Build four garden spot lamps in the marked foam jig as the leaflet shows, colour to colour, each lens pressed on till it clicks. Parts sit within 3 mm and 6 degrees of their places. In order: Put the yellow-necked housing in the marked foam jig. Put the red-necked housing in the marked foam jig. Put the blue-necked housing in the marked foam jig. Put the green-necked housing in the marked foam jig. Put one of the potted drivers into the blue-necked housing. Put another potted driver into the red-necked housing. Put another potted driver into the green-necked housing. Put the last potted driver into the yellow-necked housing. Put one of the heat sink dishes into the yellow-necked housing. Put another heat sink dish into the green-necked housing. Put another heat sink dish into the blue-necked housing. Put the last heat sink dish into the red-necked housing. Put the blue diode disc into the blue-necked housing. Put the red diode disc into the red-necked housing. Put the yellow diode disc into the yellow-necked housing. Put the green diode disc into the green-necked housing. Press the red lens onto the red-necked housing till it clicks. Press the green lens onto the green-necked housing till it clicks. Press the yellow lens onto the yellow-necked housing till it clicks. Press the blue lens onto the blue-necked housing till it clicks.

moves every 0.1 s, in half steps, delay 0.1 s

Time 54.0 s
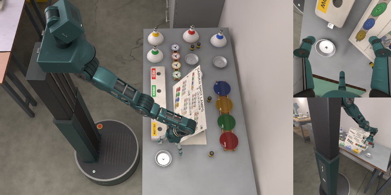C562 R527906392500600500600500495148t500416653i573542653m427542653e486825413

hold
R502506499505498495500t500506500i495497500m505497500
R506514493515496485500t500512500i490494500m510494500
R506518493524496476500t500511500i490494500m510494500
R509516496533498466500t500509500i491495500m509495500
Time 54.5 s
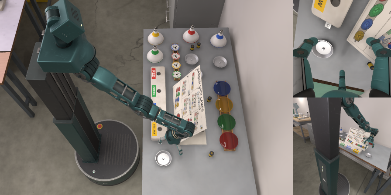C562 R528908392507599507600493497134t500425653i565538653m435538653e485827412

R512510508537502458500t500506500i491495500m509495500
R512500522534506454500t500505500i491495500m509495500
R506492543532514453500t500505500i491495500m509495500
R500482566530522452500t500507500i491495500m509495500
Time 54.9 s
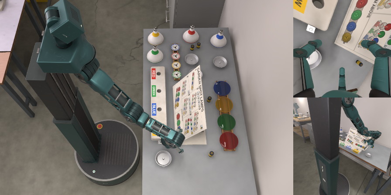C562 R531909396538587531593464488112t500433653i554531653m445531653e472838409

R486474585529524458500t500508500i491495500m509495500
R471470602528522466500t500508500i490494500m510494500
R461466607528520475500t500508500i490494500m510494500
R459462609527516485500t500508500i490494500m510494500
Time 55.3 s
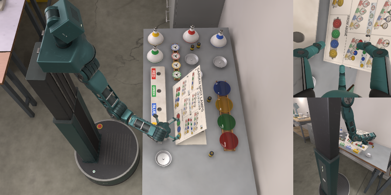C562 R528903416566565538575445464089t500443653i544525653m456525653e450854420

R459458607527510491500t500508500i495497500m509495500
R460456605526506495500t500509500i495497500m505497500
R459454601525504499500t500512500i496498500m503498500
R457452594525502501500t500504499i494497498m506497498
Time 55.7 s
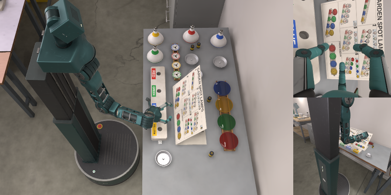C562 R519893439573553544569449448069t500453653i536521653m466520653e432860433

R462458576522500502500t500514496i480488493m519489493
R473470557516500501500t500504500i499500500m499500500
R487484532510500501500t500510498i492495498m507496498
R495494511t500497502i510506503m490506503
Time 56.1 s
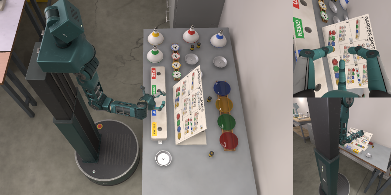C562 R511885455573547550568458440047t500464651i526515650m474515650e421861438

Rt500497501
hold
hold
B500500502
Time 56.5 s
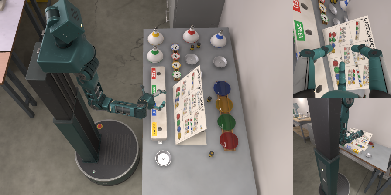C562 R511884455572547551569459440059t500462652i533519652m467519652e420861438

B500500507
B500500514
B500500521
B500500528
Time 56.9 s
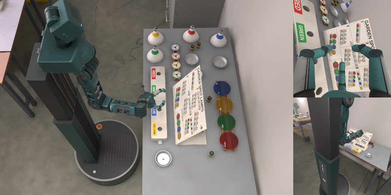C562 R511884458571547553570459442060t500462652i533519652m467519652e420861439

R499500502 B500500534
B500500540
R499500502 B500500546
B500500551
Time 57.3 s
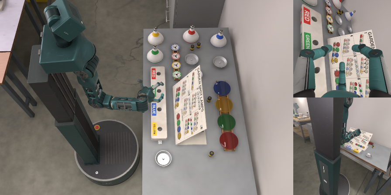C562 R508884470565547560576459450060t500462652i533519652m467519652e420861440

B500500556
B500500561
B500500566
B500500570
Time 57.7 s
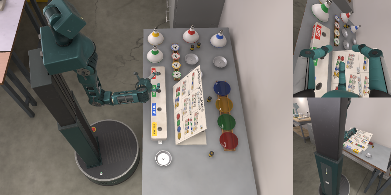C562 R500884488553547571584459464060t500462652i533519652m467519652e420861444

B500500573
R499500502 B500500576
R499500501500498500500 B500500579
B500500581
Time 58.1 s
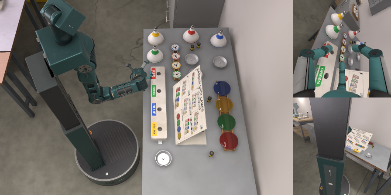C562 R486884510536547581590459484060t500462652i533519652m467519652e418861448

B500500583
B500500583
B500500584
B500500584
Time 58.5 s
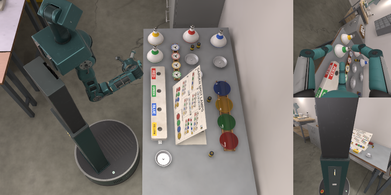C562 R466884529513547587591459508060t500462652i533519652m467519652e416861452

B500500583
B500500582
B500500580
B500500577
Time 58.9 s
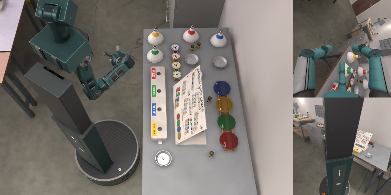C562 R441884542491547588586459531060t500462652i533519652m467519652e412861455

B500500574
B500500571
B500500567
B500500563
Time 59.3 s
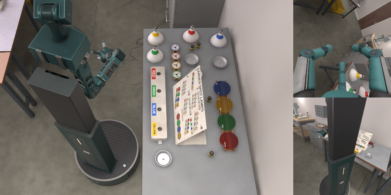C562 R417884548472547584577459549060t500462652i533519652m467519652e408861457

B500500558
R502500500 B500500553
B500500547
B500500541
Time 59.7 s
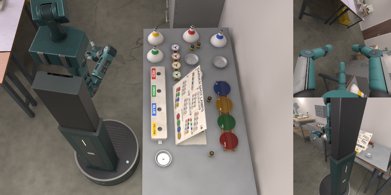C562 R398884549458547577567459562060t500462652i533519652m467519652e405861458

B500500534
B500500528
B500500522
B500500516
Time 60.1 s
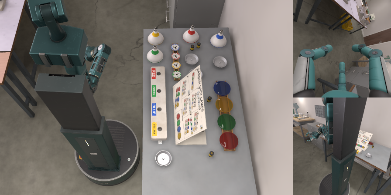C562 R387884549450547573561459568060t500462652i533519652m467519652e403861458

R502500501500502500500 B500500509
B502500503
B509500500
B520500499
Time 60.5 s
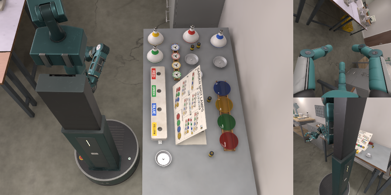C562 R384884549449547572560459569060t500462652i533519652m467519652e402861458

B532500499
B542500499
B551500499
B558500499
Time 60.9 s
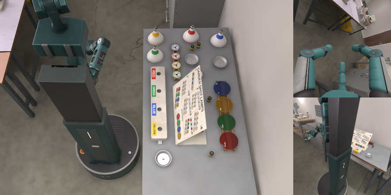C562 R385884564449547572560459569060t500462652i533519652m467519652e403861471

B563500499
B564500499
B564500499
B562500499
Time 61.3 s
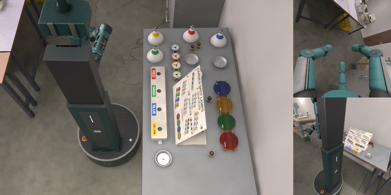C562 R387884592449547572560459569060t500462652i533519652m467519652e404861498

B557500499
R501498498 B550500500
B541500500
B532500500
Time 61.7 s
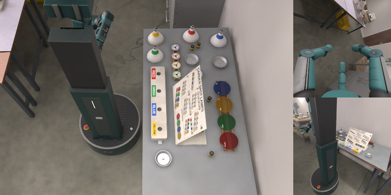C562 R388885617449547572560459569060t500462652i533519652m467519652e405861523

B520500500
B509500499
B502500497
B500500491
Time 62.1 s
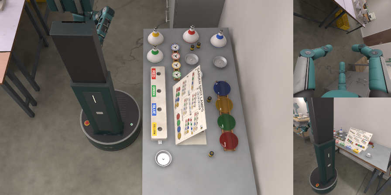C562 R389885624449547572560459569060t500462652i533519652m467519652e406861533

B501500484
B503500477
B504500471
B505500465
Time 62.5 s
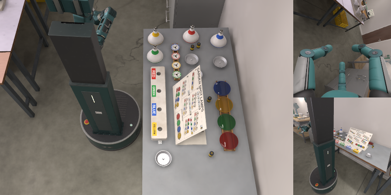C562 R395884625454547575564459565060t500462652i533519652m467519652e406861533

R502500500 B506500458
B507500453
B507500447
B508499442
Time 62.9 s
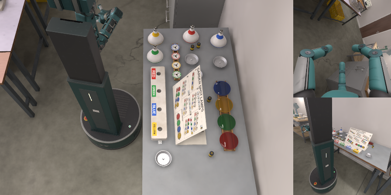C562 R410884628464547581572459556060t500462652i533519652m467519652e409861536

B509499437
R502500500 B509499434
B510499430
B510499426
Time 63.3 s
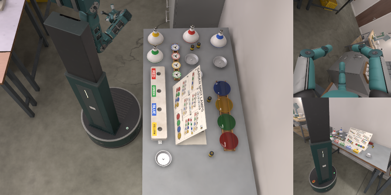C562 R433884629480547586581459541060t500462652i533519652m467519652e414861538

B511499424
B511499421
B511499419
B511499417
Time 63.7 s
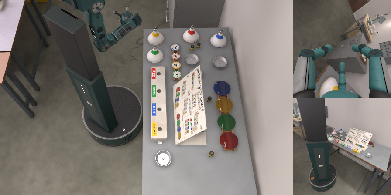C562 R460884623501547588589459520060t500462652i533519652m467519652e420861540

B511499418
B512499417
B512499417
B511499418
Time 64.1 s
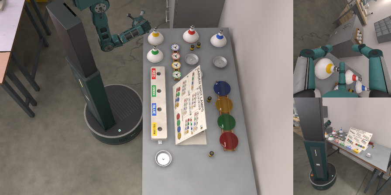C562 R487884610524547585591459497060t500462652i533519652m467519652e427861540

B511499419
B511499421
B510499424
B509499428
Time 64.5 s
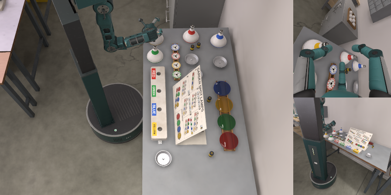C562 R510884592544547577588459475060t500462652i533519652m467519652e434861539

B509499431
B509499434
B509499439
B508499444
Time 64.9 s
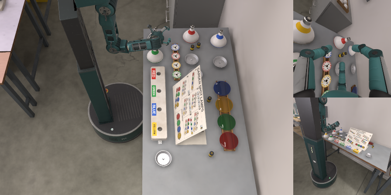C562 R524884573559547566581459457060t500462652i533519652m467519652e439861536

B507499449
B506499454
B505499460
R499500502 B504499467
